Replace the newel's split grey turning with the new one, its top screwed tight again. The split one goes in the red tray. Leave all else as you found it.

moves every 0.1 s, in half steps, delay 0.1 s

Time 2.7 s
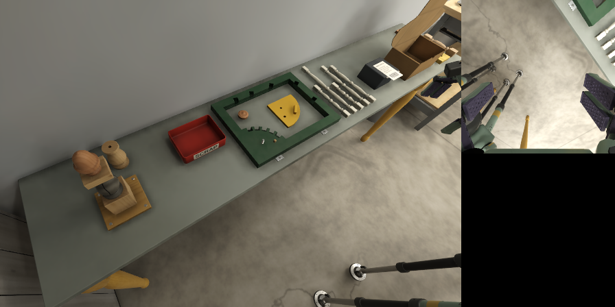C557 R649602349499600500516500599120e730582346

hold
B500501500
B502504500
B504508500
B506512500
B507516500
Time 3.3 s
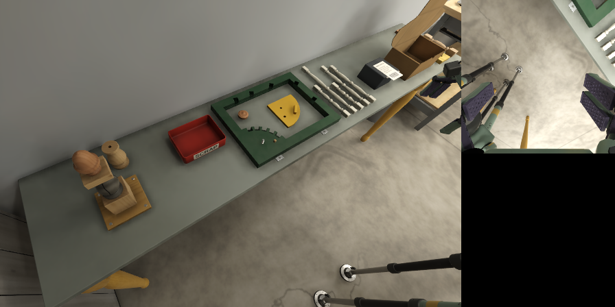C557 R646602349499600500516500599120e726582346

B509519500
B511522500
B513526500
B514530499
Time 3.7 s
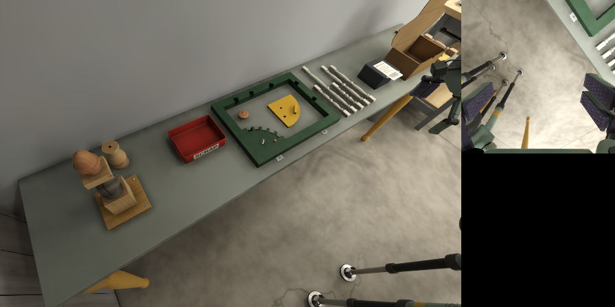C557 R637602348499600500516500599120e716582345

B516533499
B517535500
B518538500
B519539500
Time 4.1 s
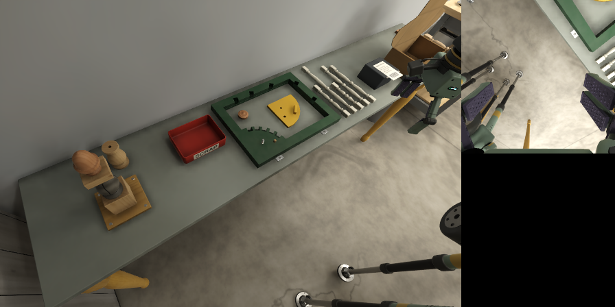C557 R621602347499600500516500599120e700582344

B520542499
B521543499
B521543500
B522545500
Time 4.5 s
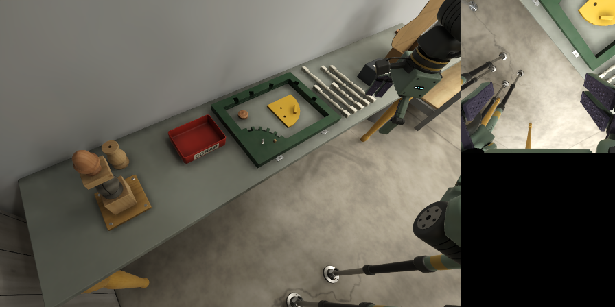C557 R599602346499600500516500599120e680582343

B521545500
B521545499
B522546499
B522545499
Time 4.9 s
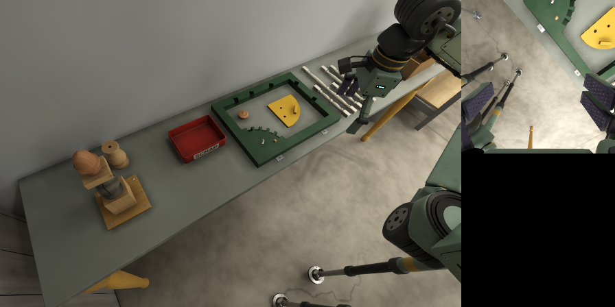C557 R578602345499600500516500599120e659582341

B521544500
B520543500
B520542500
B519539500
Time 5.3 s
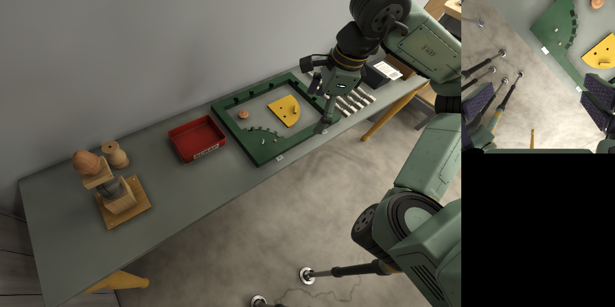C557 R560602343499600500516500599120e638582340

B518537500
B517535499
B515531499
B514529500
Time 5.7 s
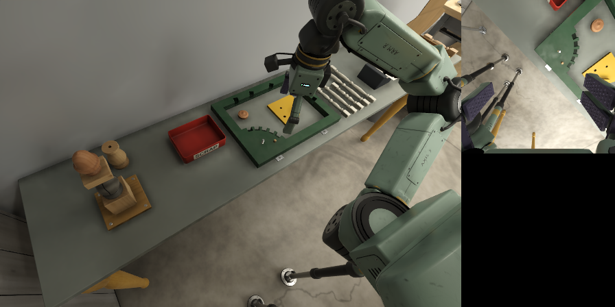C557 R543602343499600500516500599120e622582339

B512525500
B510522500
B509518500
B507515500
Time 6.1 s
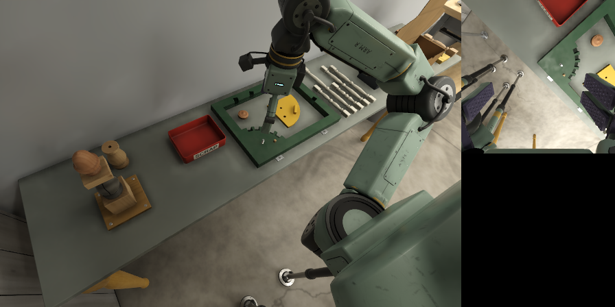C557 R530602342500600500516500599120e611582338

B505511500
B503507500
hold
hold
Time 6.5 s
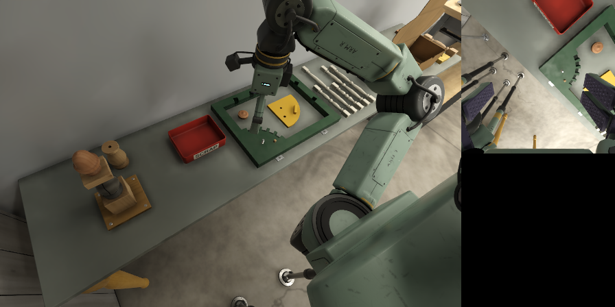C557 R527602342499600500516500599120e608582338

hold
hold
hold
R491504505504494504500
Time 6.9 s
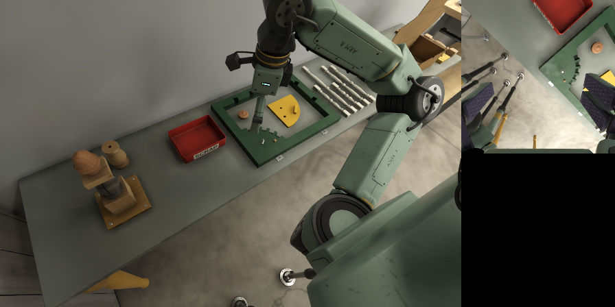C557 R527602342499600500516500599120e608582338

R481508509508486509500
R470514514514478515500
R455518520519470520500
R440518526526464528500
